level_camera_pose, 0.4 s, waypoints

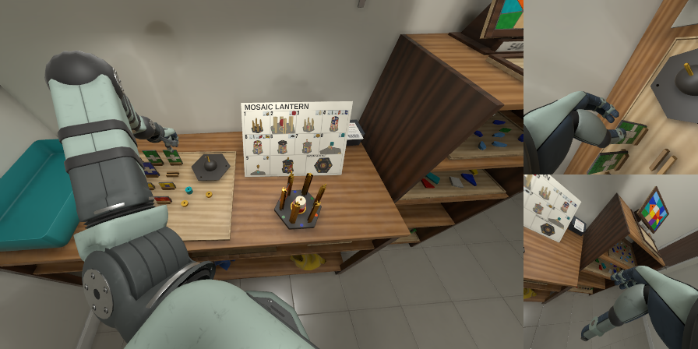R 403 262 82, 1 100 1, 55 -1 84, 81, tips 13 -10 103, 18 89 104, 3 90 105, -11 90 102. L -357 561 562, -9 100 0, -8 -1 -100, 19, tips 12 -23 105, 20 -55 105, 6 -55 105, -8 -34 55. Base. Head 33 53. Camera 684, 0 80 60, 100 0 0
R601565270501600501555499584081t500500500i500500500m500500500r500500500 L411640391491600500492499400019t500500500i500500500m500500500r500500500 B500500500 E500500

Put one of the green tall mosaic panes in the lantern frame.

R601565270500600500555499584081 L406647393490600499502499400020
